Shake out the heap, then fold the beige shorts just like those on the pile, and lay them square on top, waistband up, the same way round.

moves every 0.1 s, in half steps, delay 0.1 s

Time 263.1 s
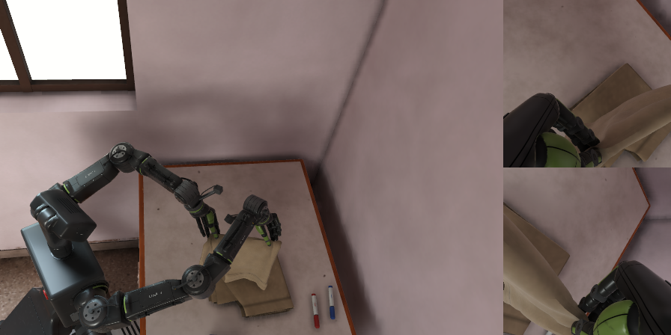C550 R561843447543578455508547588002t517535625i521553626m502550626r487548621l472549609e499818393 L513845450543566438484438423001t517462624i521446627m506447627r487452622l472451610e425812504

R524498481493482496500 L522498451490482499500
R522496480494482497500 L522496454491482497500
R521496481494482497500 L522496454491484497500
R519496480493482496500 L520498456491484497500
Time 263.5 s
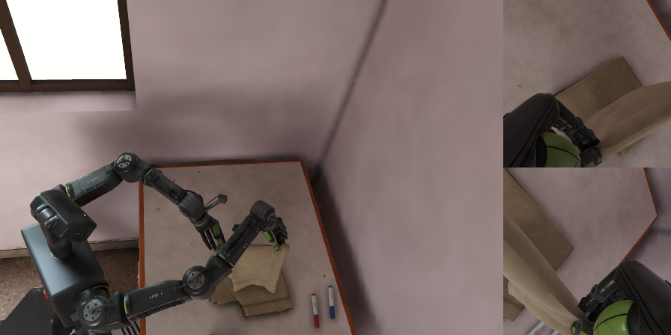C550 R568843443551575458496551586002t517535625i521553626m502549626r487548621l472549609e500819392 L519845439552561440494433426001t517462624i521445627m506447627r487452622l472451610e431812494

R518498481493482496500 L519500457491484497500
R517498483496484496500 L519498460491486497500
R517498483496486496500 L519498463491486497500e516504452
R515498484496486496500 L519498463493486499500e512502447
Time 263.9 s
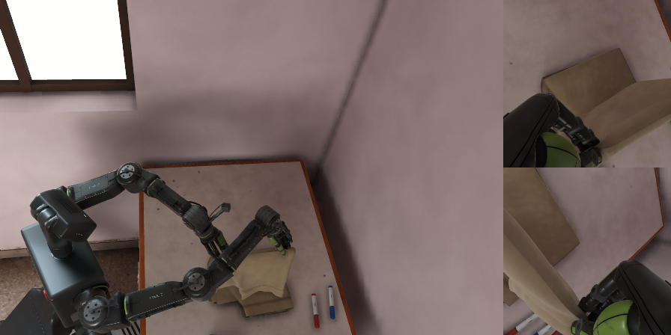C550 R573843439558572461487555582002t517535625i521553626m502549626r487548621l472549609e500819392 L525845430559557443501428430001t517462624i521445627m506447627r487452622l472451610e435813484

R514498486496486496500 L516496466494488497500
R507496490497490497500 L507496479
L498496493499498499500
hold
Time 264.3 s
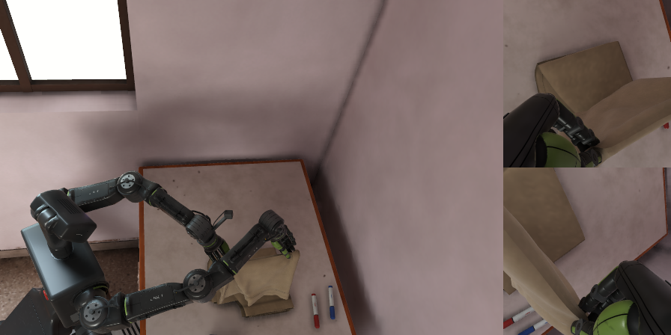C550 R576843436562570464481557580001t517535625i521553626m502549626r487548621l472549609e500820391 L529845424564554446505426433001t517462624i521445627m506447627r487452622l472451610e437813475

hold
hold
hold
hold
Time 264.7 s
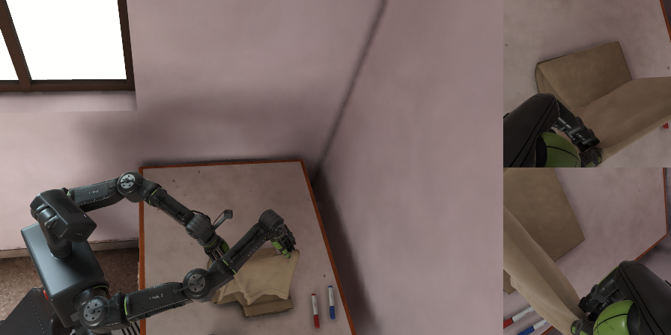C550 R576843436562570464481558580001t517535625i521553626m502549626r487548621l472549609e500819391 L529845424564554446505426433001t517462624i521445627m506447627r487452622l472451610e437813474

hold
B498495499
B494483498
B488470497
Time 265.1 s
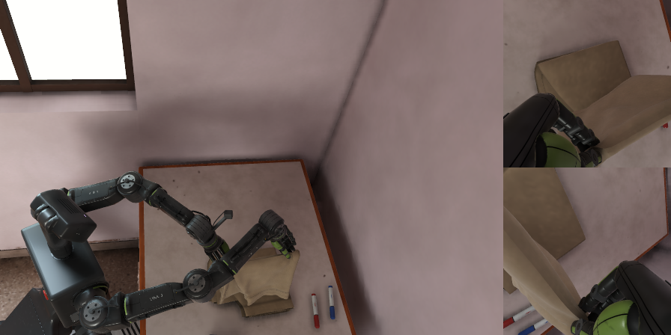C550 R576843435562570464481558579001t517535625i521553626m502549626r487548621l472549609e500819390 L529845423564554445505426433001t517462624i521445627m506447627r487452622l472451610e438813473

B484461496
B483458495
B485463495
B489472496
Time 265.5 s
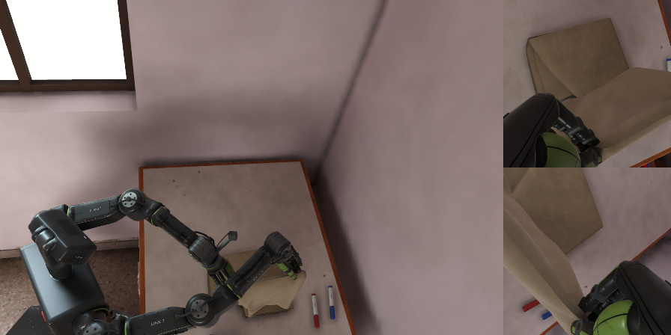C550 R581843413562570464482557580001t517535625i521553626m502549626r487548621l472549609e504820372 L534845401564554445504426432001t517462624i521445627m506447627r487452622l472451610e442813456

B495486499
hold
L492496517
hold
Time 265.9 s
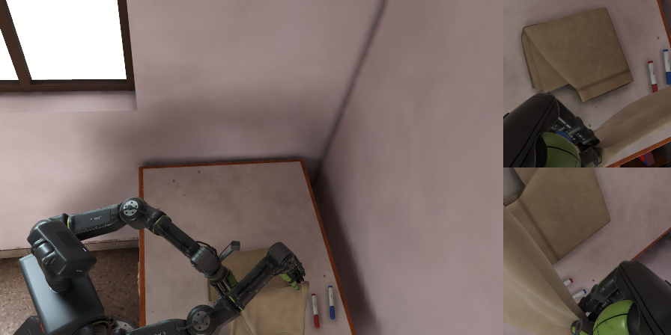C550 R582843408561570463482558580001t517535625i521553626m502549626r487548621l472549609e505819365 L535845397563554444504426433001t517462624i521445627m506447627r487452622l472451610e444813449

hold
hold
hold
hold
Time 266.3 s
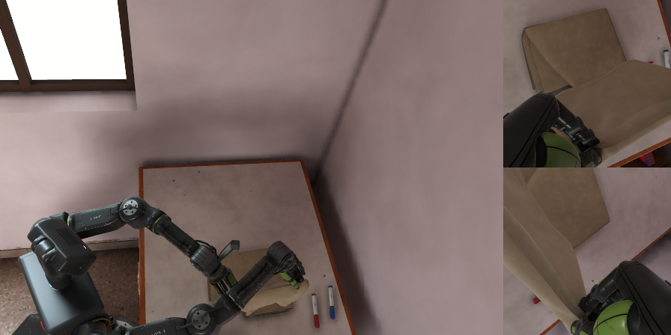C550 R582843407561570463483557580001t517535625i521553626m502549626r487548621l472549609e505820364 L535845396563554444504426433001t517462624i521445627m506447627r487452622l472451610e444814449

hold
hold
R496496499 L496498502
L496498499
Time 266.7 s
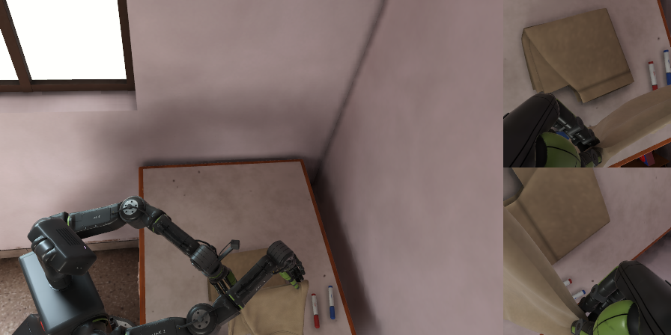C550 R582843408561570463483558580001t517535625i521553626m502549626r487548621l472549609e505819364 L535845397563554444504426433001t517462624i521445627m506447627r487452622l472451610e444813449

hold
hold
hold
hold
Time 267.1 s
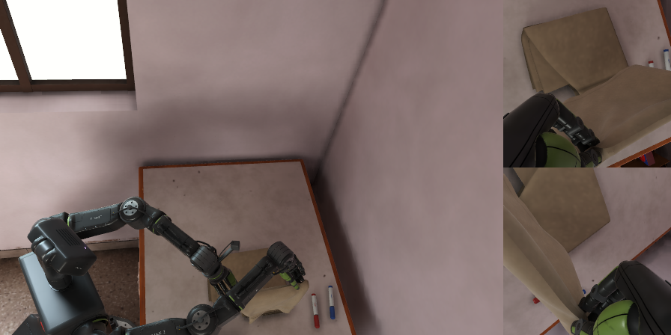C550 R582843408561570463483557580001t517535625i521553626m502549626r487548621l472549609e505820364 L535845396563554444504426433001t517462624i521445627m506447627r487452622l472451610e444814448

hold
hold
hold
hold
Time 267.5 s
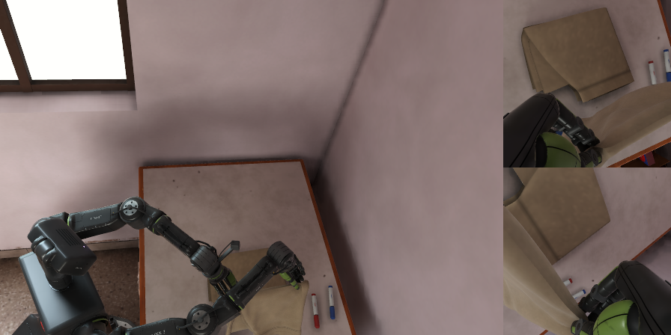C550 R582843408561570463483557580001t517535625i521553626m502549626r487548621l472549609e505820364 L535845396563554444504426433001t517462624i521445627m506447627r487452622l472451610e444814448

hold
hold
hold
hold
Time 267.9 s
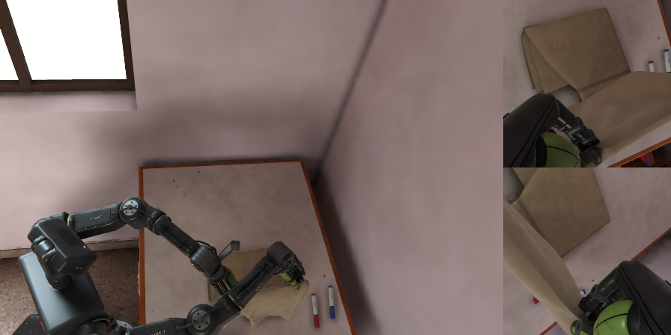C550 R582843408561570463483557580001t517535625i521553626m502549626r487548621l472549609e505820364 L535845396563554444504426433001t517462624i521445627m506447627r487452622l472451610e444814448

hold
hold
hold
hold
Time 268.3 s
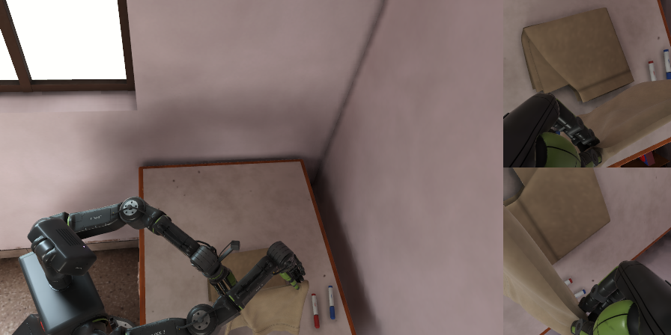C550 R582843408561570463483557580001t517535625i521553626m502549626r487548621l472549609e505820364 L535845396563554444504426433001t517462624i521445627m506447627r487452622l472451610e444814448

hold
hold
hold
hold
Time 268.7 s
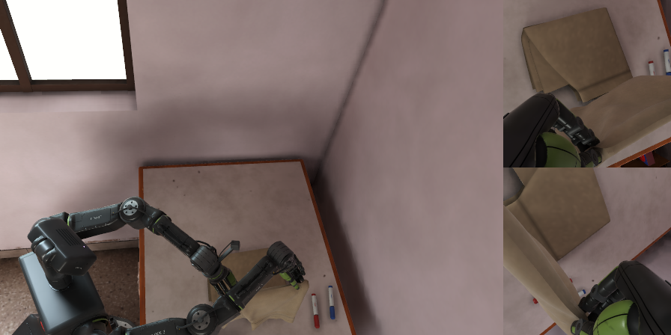C550 R582843408561570463483557580001t517535625i521553626m502549626r487548621l472549609e505820364 L535845396563554444504426433001t517462624i521445627m506447627r487452622l472451610e444814448

hold
hold
hold
hold
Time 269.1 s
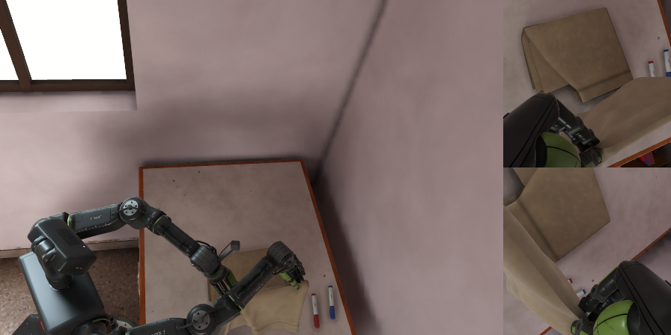C550 R582843408561570463483557580001t517535625i521553626m502549626r487548621l472549609e505820364 L535845396563554444504426433001t517462624i521445627m506447627r487452622l472451610e444814448

hold
hold
hold
hold
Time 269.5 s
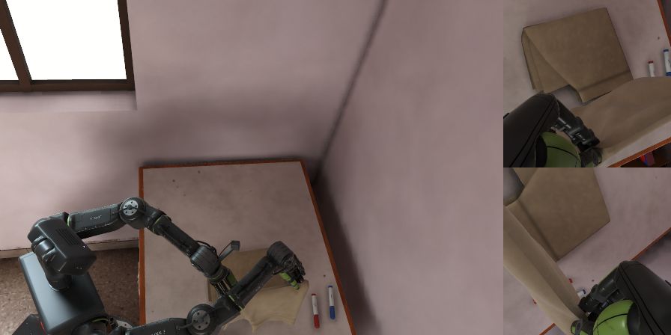C550 R582843408561570463483557580001t517535625i521553626m502549626r487548621l472549609e505820364 L535845396563554444504426433001t517462624i521445627m506447627r487452622l472451610e444814448

hold
hold
hold
hold
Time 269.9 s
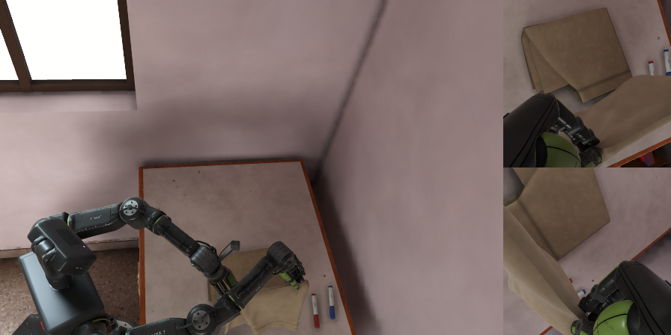C550 R582843408561570463483557580001t517535625i521553626m502549626r487548621l472549609e505820364 L535845396563554444504426433001t517462624i521445627m506447627r487452622l472451610e444814448

hold
hold
hold
hold
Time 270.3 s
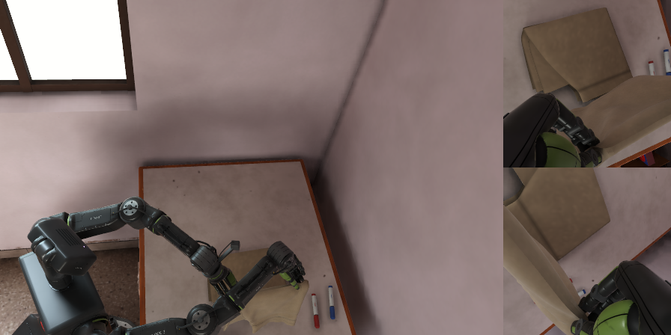C550 R582843408561570463483557580001t517535625i521553626m502549626r487548621l472549609e505820364 L535845396563554444504426433001t517462624i521445627m506447627r487452622l472451610e444814448

hold
hold
hold
hold
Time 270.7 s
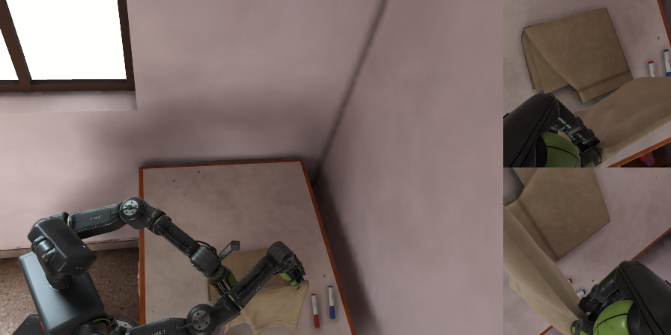C550 R582843408561570463483557580001t517535625i521553626m502549626r487548621l472549609e505820364 L535845396563554444504426433001t517462624i521445627m506447627r487452622l472451610e444814448

hold
hold
hold
hold
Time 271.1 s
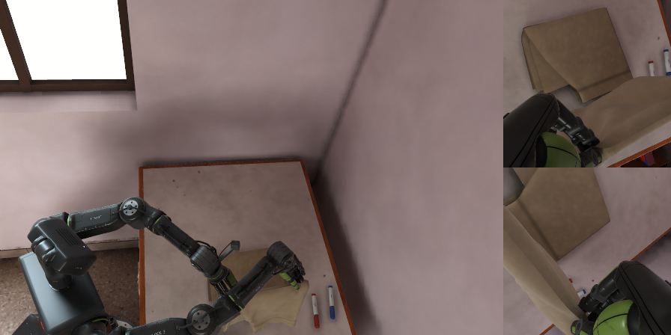C550 R582843408561570463483557580001t517535625i521553626m502549626r487548621l472549609e505820364 L535845396563554444504426433001t517462624i521445627m506447627r487452622l472451610e444814448

hold
hold
hold
hold
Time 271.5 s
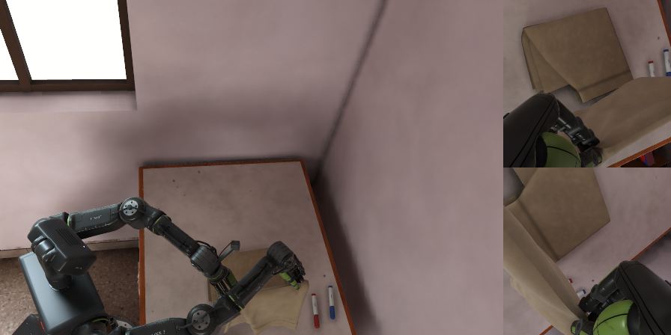C550 R582843408561570463483557580001t517535625i521553626m502549626r487548621l472549609e505820364 L535845396563554444504426433001t517462624i521445627m506447627r487452622l472451610e444814448

hold
hold
hold
hold
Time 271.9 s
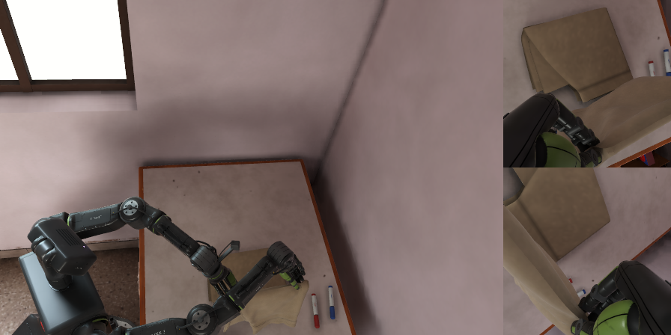C550 R582843408561570463483557580001t517535625i521553626m502549626r487548621l472549609e505820364 L535845396563554444504426433001t517462624i521445627m506447627r487452622l472451610e444814448

hold
hold
hold
hold
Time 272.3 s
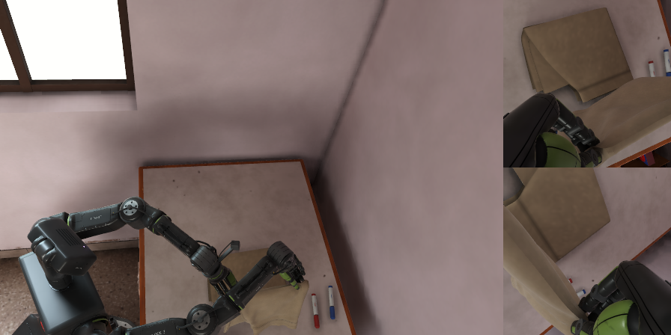C550 R582843408561570463483557580001t517535625i521553626m502549626r487548621l472549609e505820364 L535845396563554444504426433001t517462624i521445627m506447627r487452622l472451610e444814448

R494500503
R494510503 L494506503
R494520503 L494516506
R496524504 L494522506501500501500
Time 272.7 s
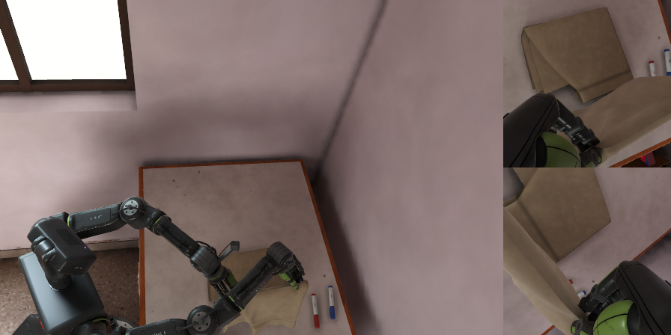C550 R582845408562570463483558580001t517535625i521553626m502549626r487548621l472549609e506820363 L535846396563554444504426433001t517462624i521445627m506447627r487452622l472451610e444814449

R494524506 L493522507503500500500
R493522507503500500500 L495520509503500500500
R493522510 L493518510503500500500
R492520514503500500500 L492520514504500501500
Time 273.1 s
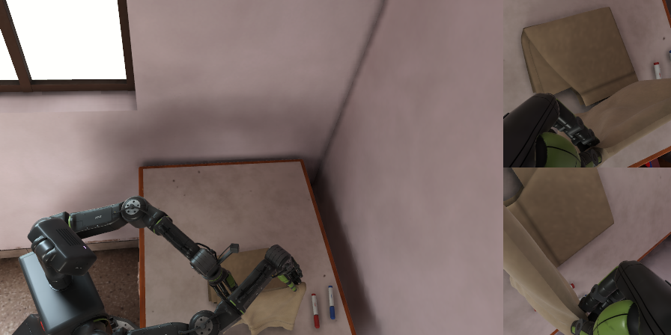C550 R581851409561570464483557581001t517535625i521553626m502549626r487548621l472549609e507824360 L535852398563555445504427431001t517462624i521445627m506447627r487452622l472451610e445816451

R492520517503500500500 L491520521506500503500
R492520520503500500500 L491518524506500503500
R492520523504500501500 L491518524507500501500
R491520521 L491520521507500501500
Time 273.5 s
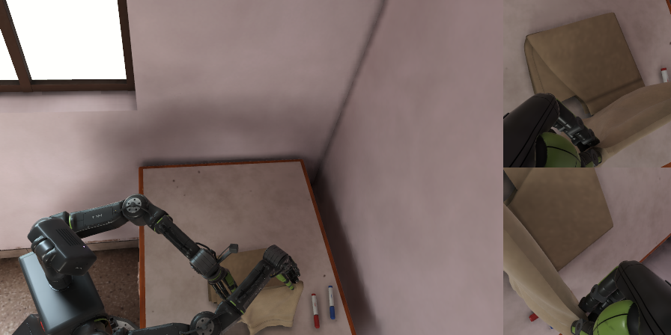C550 R580856413561571465483555582001t517535625i521553626m502549626r487548621l472549609e508826361 L534857402562559448505431428001t517462624i521445627m506447627r487452622l472451610e445817454

R490522519503500500500 L490522519506498503500
R492522517503500500500 L492522517506498503500e504520507
R493520516504500501500 L492520517506500503500e506522508
R492520517 L493518519506500503500
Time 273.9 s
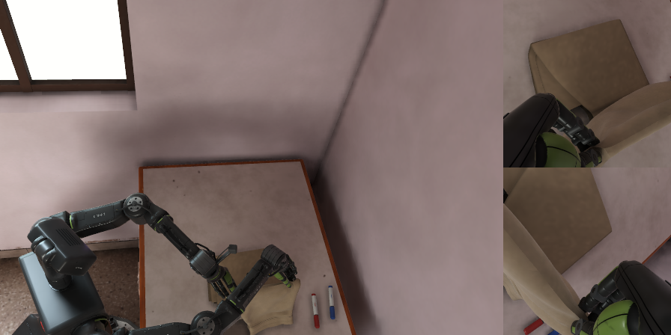C550 R579862418560573467482553583001t517535625i521553626m502549626r487548621l472549609e508829362 L532863407561562451507434425001t517462624i521445627m506447627r487452622l472451610e445820457

R492518520503500500500 L493516521507500501500
R491514524504500501500 L491514524509500503500e502514510
R489510526506500503500 L489510529510498504500e502518510
R488510530507498501500 L489508531510498504500e500516511
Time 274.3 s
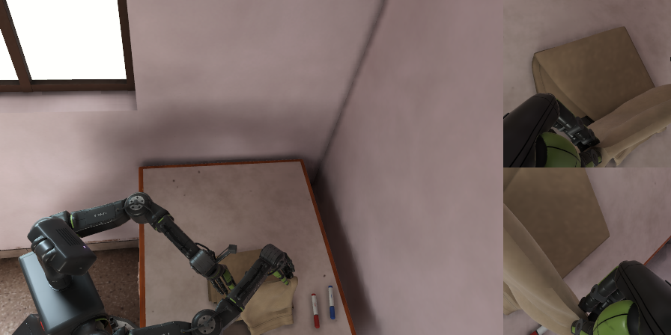C550 R578866422559575469482550585001t517535625i521553626m502549626r487548621l472549609e508832364 L531867412560567455509439421001t517462624i521445627m506447627r487452622l472451610e445822459

R488508533 L489508534510500504500e497504511
R488508533504500501500 L489508534510500504500e497502511
R488510533506500503500 L489510534510498504500e500512511
R489512531506500500500 L489512531510498504500e502518510
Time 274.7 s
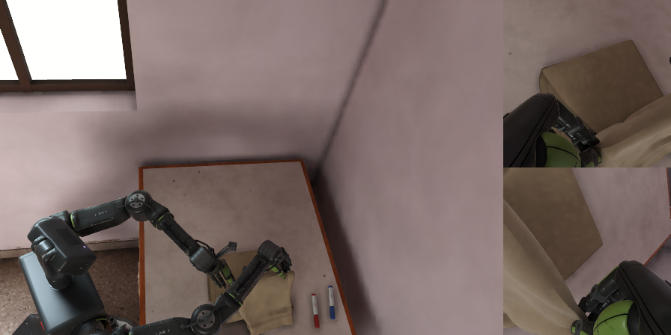C550 R576869430558577472481546587001t517535625i521553626m502549626r487548621l472549609e507833368 L530869419558572461511446417000t517461624i521445627m506446627r487452622l472451610e445824462

R491512527506500500500 L491514527509500503500e500518511
R492506514 L493506516504500501500
L496500504
R496498499
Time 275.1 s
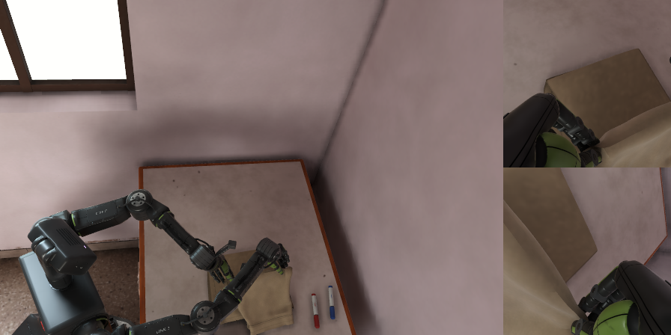C550 R575871435558578474480543588001t517535625i521553626m502549626r487548621l472549609e507835371 L529872424556575464512450414000t517461624i521445627m506446627r487452622l472451610e445827465

hold
hold
R496496502
R494494503 L494496503
R494494503 L494496506
